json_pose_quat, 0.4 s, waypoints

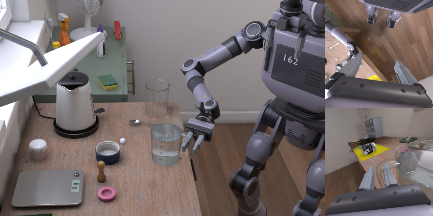R 603 -154 97, 94 25 -21, 26 -97 0, 28. L 342 -1 440, 0 0 -100, 0 100 0, 94. Camera 1648 561 1057, -66 -53 -53, -65 76 4
{"right": {"position": [0.603, -0.154, 0.097], "rotation": [0.082, -0.771, -0.103, -0.623], "gripper": 0.028}, "left": {"position": [0.342, -0.001, 0.440], "rotation": [0.000, -0.001, 1.000, -0.001], "gripper": 0.094}}

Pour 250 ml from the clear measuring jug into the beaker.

{"right": {"position": [0.604, -0.156, 0.108], "gripper": 0.026}}
